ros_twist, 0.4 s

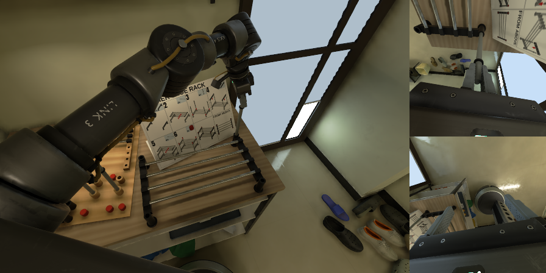R 382 -420 394, 0 0 -100, -84 -54 0, 110. L 702 -6 257, 9 -26 -96, 94 34 0, 13. Head 13 49. Camera 126 17 705, 64 14 -76, 22 -98 0

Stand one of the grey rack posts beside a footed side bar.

right_twist: {linear: {x: 0.000, y: 0.000, z: 0.000}, angular: {x: 0.00, y: 0.00, z: 0.00}}
right_gripper: {position: 0.110}
left_twist: {linear: {x: -0.001, y: 0.001, z: -0.053}, angular: {x: 0.00, y: 0.00, z: 0.00}}
left_gripper: {position: 0.000}
head: {pan: 0.00, tilt: 0.00}
